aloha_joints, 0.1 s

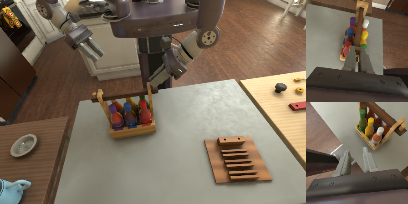R joints 71 2 51 117 42 47 10, 209 -288 281, 33 55 -77, 86 -51 0, 32. L joints -17 32 34 101 94 46 18, 384 -75 251, 0 -74 -67, -100 1 0, 13. Torso joints 882. Base. Camera 800 -113 614, -66 4 -75, 14 99 -7
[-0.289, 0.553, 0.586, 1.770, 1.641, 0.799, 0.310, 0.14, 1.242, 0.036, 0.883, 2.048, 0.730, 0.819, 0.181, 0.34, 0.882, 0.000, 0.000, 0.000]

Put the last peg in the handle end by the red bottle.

[-0.286, 0.585, 0.606, 1.744, 1.667, 0.802, 0.273, 0.00, 1.242, 0.036, 0.883, 2.048, 0.730, 0.819, 0.181, 0.34, 0.882, 0.000, 0.000, 0.000]
